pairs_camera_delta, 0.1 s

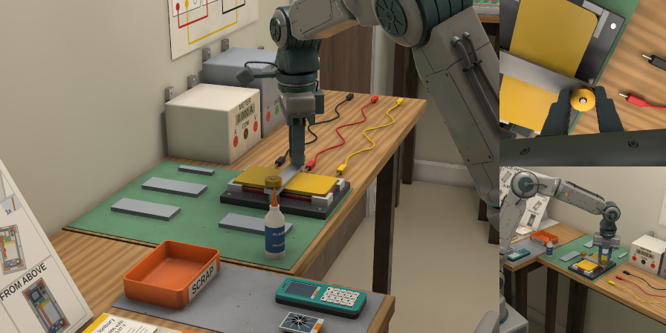R 82 -20 1341, 2 93 37, -8 -37 93, 26. Base. Camera 539, -2 -93 -37

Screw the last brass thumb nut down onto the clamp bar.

position x=+1 y=+0 z=+0 rotation rx=+0.0 ry=+2.3 rz=+0.9 grip=-10
